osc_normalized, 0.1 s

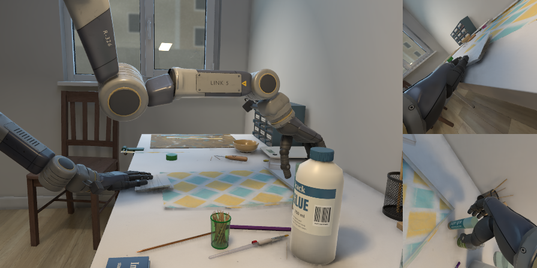R 562 -418 838, -9 -15 -98, 87 -50 0, 56, tips 15 12 124, 21 82 125, 4 83 125, -13 83 122, -28 85 109. L 387 22 685, 45 -1 -89, -89 3 -45, 28, tips 51 -105 74, 27 -144 97, 4 -154 102, -18 -145 97, -40 -125 83. Camera -161 -682 1071, 77 61 -20, 63 -78 2

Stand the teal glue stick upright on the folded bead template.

[-0.004, -0.001, -0.046, 0.000, 0.000, 0.000, -0.17, 0.000, 0.000, 0.000, 0.000, 0.000, 0.000, 0.000, 0.000, 0.000, 0.000, 0.000, 0.000, 0.000, 0.000, 0.000, 0.000, 0.000, 0.000, 0.000, 0.000, 0.000, 0.42, 0.009, 0.005, -0.005, 0.000, 0.000, 0.000, 0.000, 0.000, 0.000, 0.000, 0.000, 0.000, 0.000, 0.000, 0.000]
